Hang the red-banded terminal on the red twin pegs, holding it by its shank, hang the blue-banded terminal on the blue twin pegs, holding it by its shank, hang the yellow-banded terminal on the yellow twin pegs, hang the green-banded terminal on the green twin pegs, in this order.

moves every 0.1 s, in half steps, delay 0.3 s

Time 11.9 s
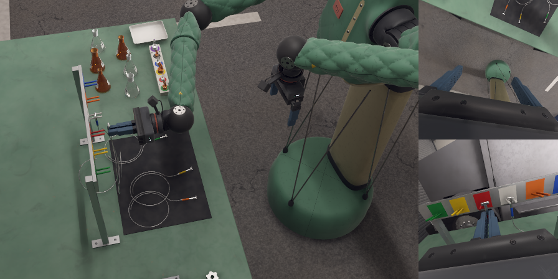C553 R433823499403500477477500597005e499824639 L561793501500600500465500594110e674706455

hold
L502498501
hold
hold
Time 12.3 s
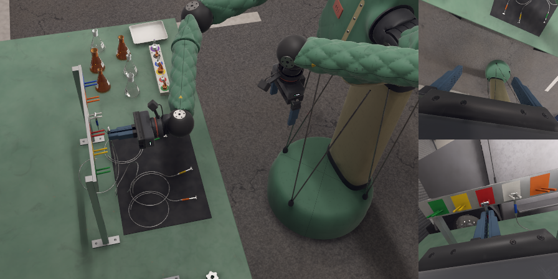C553 R434824498403500476476500597005e500825637 L561793502500600500465500594110e674706455

hold
hold
R493496501
R482496495
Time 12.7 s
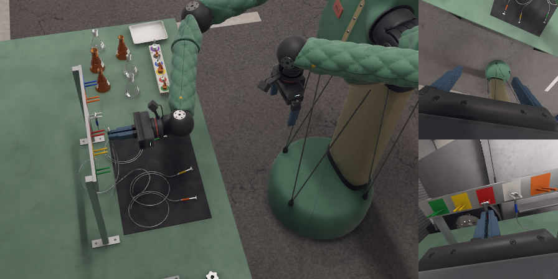C553 R434824497403500476476500597005e500825637 L561793501500600500465500594110e674706455

R476496494
R475496495
R476496498
R478496499
